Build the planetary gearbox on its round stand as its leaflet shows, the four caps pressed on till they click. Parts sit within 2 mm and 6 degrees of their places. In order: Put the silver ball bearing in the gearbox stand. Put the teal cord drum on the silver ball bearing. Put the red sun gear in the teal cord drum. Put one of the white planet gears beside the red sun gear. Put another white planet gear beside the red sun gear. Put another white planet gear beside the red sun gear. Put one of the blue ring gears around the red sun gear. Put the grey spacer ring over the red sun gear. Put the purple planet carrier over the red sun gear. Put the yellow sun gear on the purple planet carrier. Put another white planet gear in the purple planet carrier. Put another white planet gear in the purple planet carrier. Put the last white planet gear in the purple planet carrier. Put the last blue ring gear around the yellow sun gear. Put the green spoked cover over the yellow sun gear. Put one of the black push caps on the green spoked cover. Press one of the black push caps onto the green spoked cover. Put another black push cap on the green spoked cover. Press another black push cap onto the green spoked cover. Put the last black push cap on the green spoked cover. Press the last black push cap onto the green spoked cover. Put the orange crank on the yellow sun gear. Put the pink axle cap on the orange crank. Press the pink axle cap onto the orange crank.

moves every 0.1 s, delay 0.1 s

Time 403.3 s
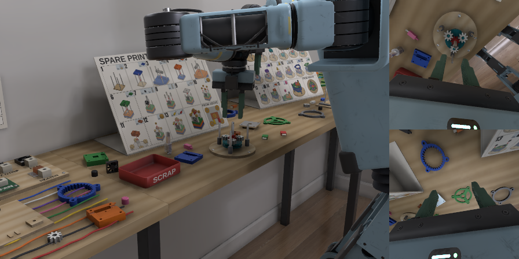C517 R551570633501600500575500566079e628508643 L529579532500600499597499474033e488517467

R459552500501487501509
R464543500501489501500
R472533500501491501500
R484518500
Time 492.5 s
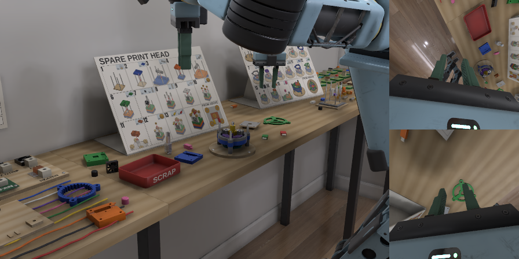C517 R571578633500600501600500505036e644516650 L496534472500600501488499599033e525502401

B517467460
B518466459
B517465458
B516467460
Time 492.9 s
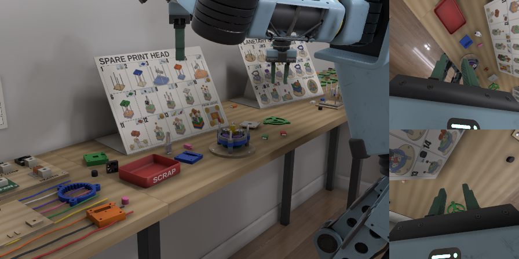C517 R587578655500600500600500493036e661516663 L493534505500600500500500600033e513502430

B515470464
B513475469
B511480476
B507487484
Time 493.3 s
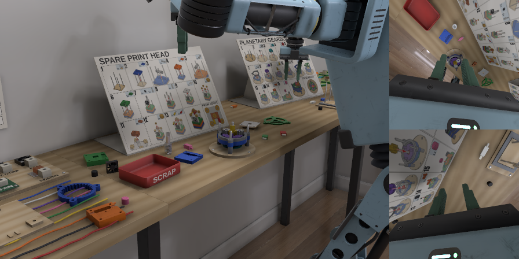C517 R604579673500600500598500483036e678516673 L494534533500600500510500599033e506502458

B503494492
hold
hold
hold
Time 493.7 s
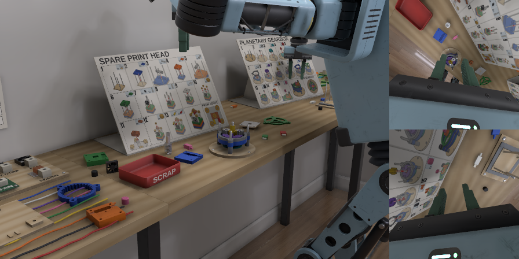C517 R607578675500600500598500480036e683516675 L494534538500600500512500599033e505502466

hold
hold
hold
hold
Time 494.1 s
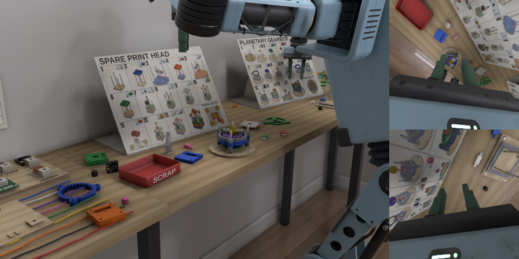C517 R607578675500600500598500480036e683516675 L494534538500600500512500599033e505502465

R511499512
R523499525
R534499536
R541499543
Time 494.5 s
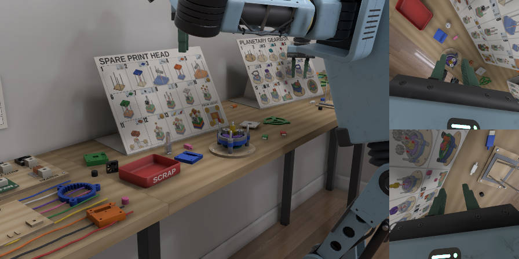C517 R613578682500600500598500481036e688515674 L494534538500600500512500599033e505502465

R543499546
R543498546
R543498547
R543498547
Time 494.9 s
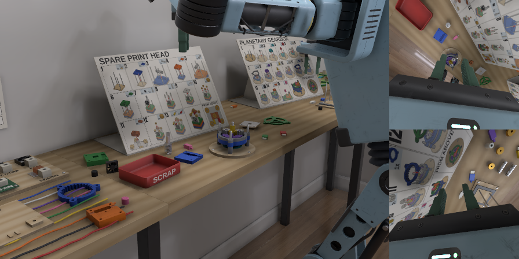C517 R632577702500600500598500480036e700513670 L494534538500600500512500599033e505502465

R543499546
R544500546
R543506546
R541513545
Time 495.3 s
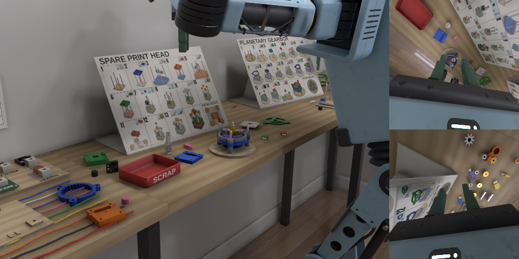C517 R651577722500600499598500480036e704513667 L494534538500600500512500599033e505502465

R537523541501500499500e487504506
R532531535
R523531526
R514527516
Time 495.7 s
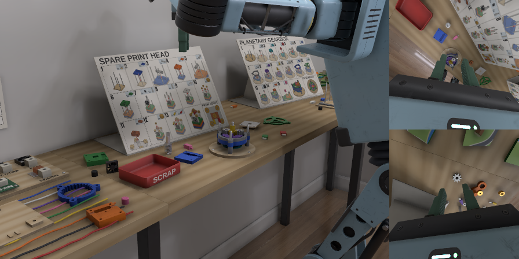C517 R667587738500600500598500480036e699515670 L494534538500600500512500599033e505502465

R506515508
hold
hold
hold
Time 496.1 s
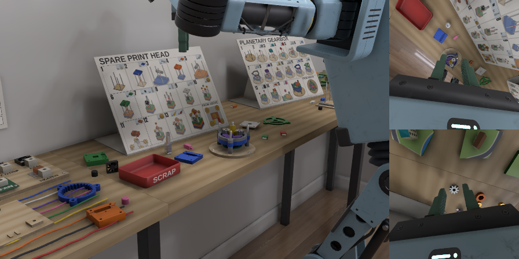C517 R670593741500600500598500480036e695518671 L494534538500600500512500599033e505502465

R497510493500506500500
R494520488500512500500
R495525488500511500500
R497524492500507500500
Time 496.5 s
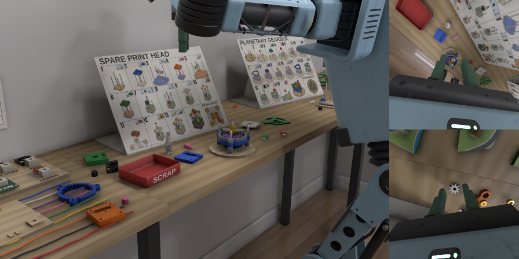C517 R668598738500600500595500470036e696519671 L494534538500600500512500599033e505502465

R498519496500504500500
R499514499
hold
R500504500
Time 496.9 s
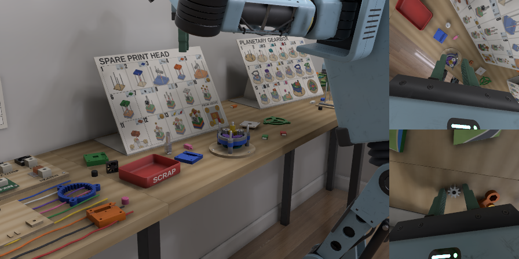C517 R667605736501600500594500465036e695521671 L494534538500600500512500599033e505502465

R500504500500499500464
hold
R499504500500500501500
hold
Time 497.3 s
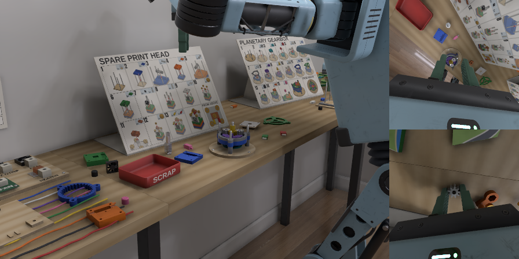C517 R668605736501600500594499465025e695521671 L494534538500600500512500599033e505502465

hold
hold
R498490501
R498475500
R498459498
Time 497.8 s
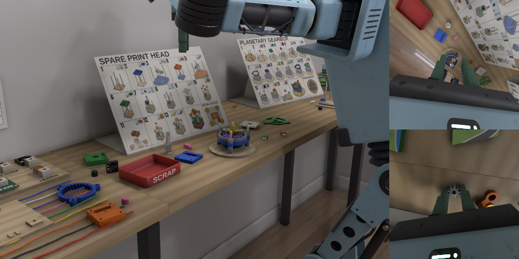C517 R667604736500600500594500465025e696521671 L494534538500600500512500599033e505502465

R495452493
R487451483500501500500
R478457471
R469471460499502500500
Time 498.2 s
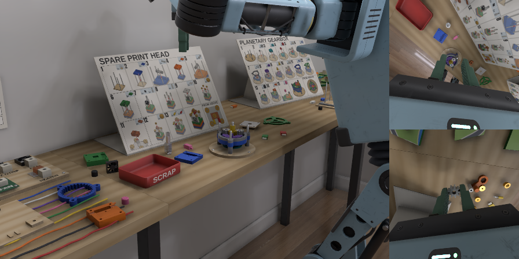C517 R664585733500600501594500465025e703514668 L494534538500600500512500599033e505502465

R463486452499502500500
R460496448499502500500
R459500447499502500500
R459502447499502500500
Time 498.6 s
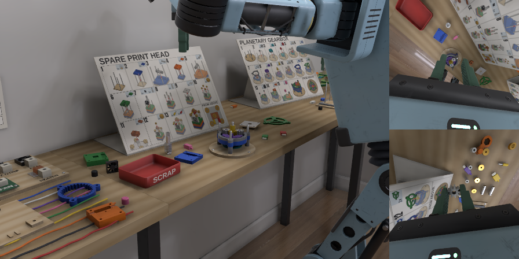C517 R650576714500600501593500462025e708512665 L494534538500600500512500599033e505502465

R459502446499502500500e488502507
R459502447e484501509
R459501448499501500500e479504511
R459502447499502500500e473505513
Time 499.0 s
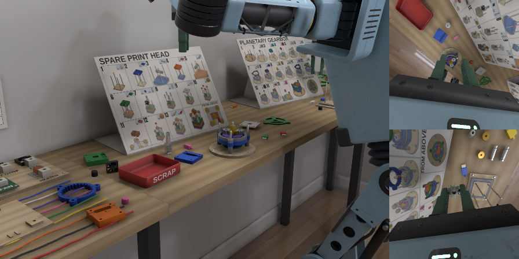C517 R632577691501600501591500460025e704512668 L494534538500600500512500599033e505502465

R460502447499502500500
R460501448499502500500
R460501448
R460501448500502500500
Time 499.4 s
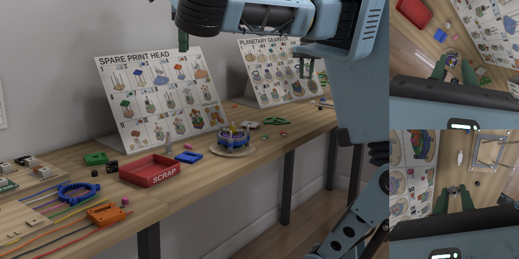C517 R614577669501600500590499457025e690515673 L494534538500600500512500599033e505502465

R460501448500502500500e445507508
R460501447499502501500e441506504
R460501448
R460502448499502500500
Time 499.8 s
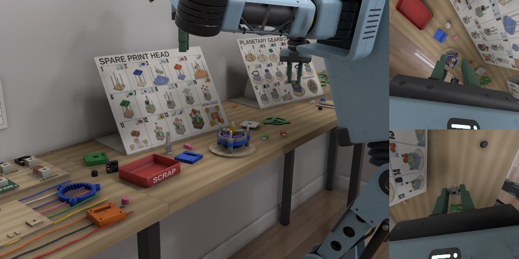C517 R596578646501600500589499455025e666519677 L494534538500600500512500599033e505502465

R460501448500502500500
R460501448500502500500
R460501448e437505477
R460501448500502500500e440503472
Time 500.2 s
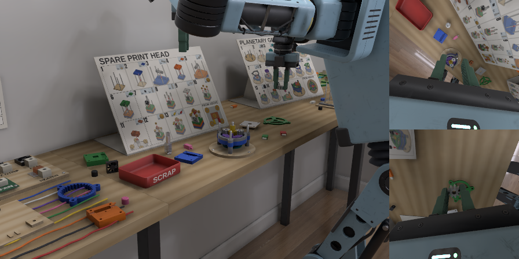C517 R579579624501600500588499452025e638523672 L494534538500600500512500599033e505502465

R461501449
R465501454500501501500
R471501461499501501500
R483500478
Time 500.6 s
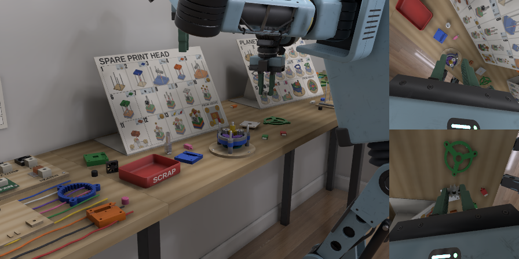C517 R562579602502600501587499451025e613525658 L494534538500600500512500599033e505502465

R494500493
R500500500
R501500501500500500500
hold
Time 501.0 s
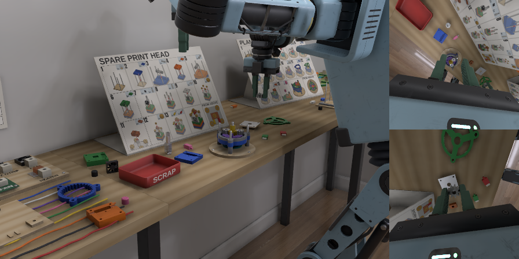C517 R558579597501600500587499450025e608525654 L494534538500600500512500599033e505502465

B499503503
B498509509
B497515515
B496521521
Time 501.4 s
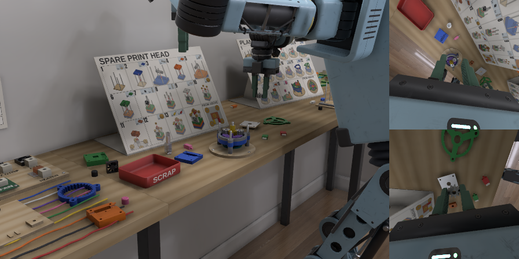C517 R557579595501600500587499451025e606525652 L494533536500600500511500599033e505502463

B495525525
B494529529
B493532533
B492534535
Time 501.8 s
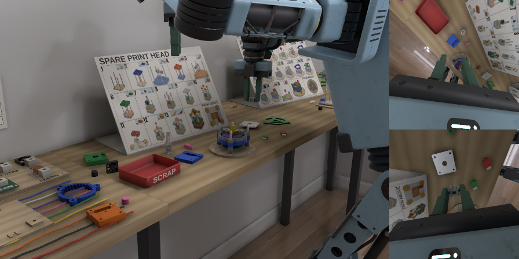C517 R547579580501600500590499457025e593525641 L489534516500600500504500600033e505502444

B492535536
B492535535
B492534534
B493531531
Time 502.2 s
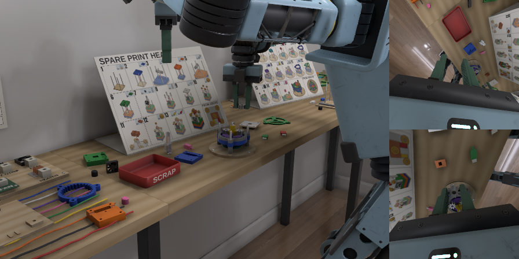C517 R536579557501600500595499467025e575525623 L485534487500600500493500600033e509502418

B494527528
B495523524
B496518518
B497512512
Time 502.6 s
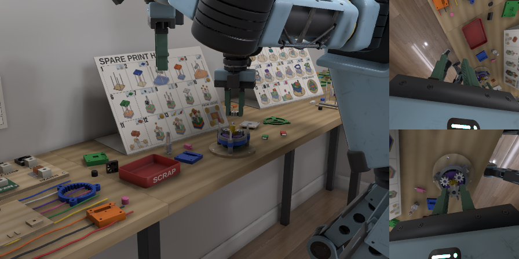C517 R529579538501600500597499476025e562525607 L484534464500600501485499599033e514502397

B499506506
hold
hold
hold
